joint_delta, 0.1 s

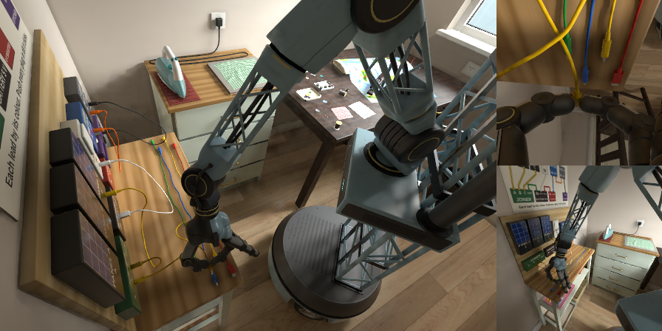R joints -40 39 1 112 -136 -34 -45, 458 492 815, -22 34 -91, -69 -72 -10, 4, tips 0 -18 158, 30 116 164, 0 10 160, -30 127 155. Torso joints 447. Base. Camera 335 702 1519, 18 -64 -75, -92 -37 10

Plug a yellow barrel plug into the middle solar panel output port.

R493455521565509627515496t500507496i500505495m500489494r500499501 B500500500
